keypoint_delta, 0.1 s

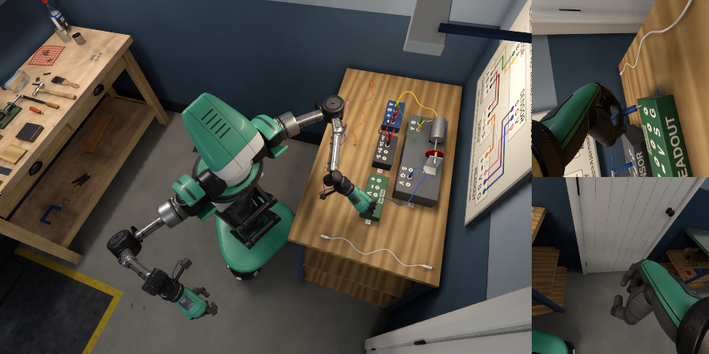R -313 1116 174, 25 94 24, 63 3 -78, 10, tips 18 29 107, 17 65 108, 6 44 74, -10 40 66, -22 39 59. L 302 1242 553, 74 64 22, -29 0 96, 0, tips 16 -38 105, 19 -53 107, 6 -45 63, -11 -43 56, -22 -41 51. Base. Camera 1347, -10 86 50, 99 11 0

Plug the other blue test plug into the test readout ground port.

R500500500503500496497500503t500500501i500500500m500500500r500500499l501500500 L480508511524470497522470497t503491495i501508495r500500500l501500500 B500500500
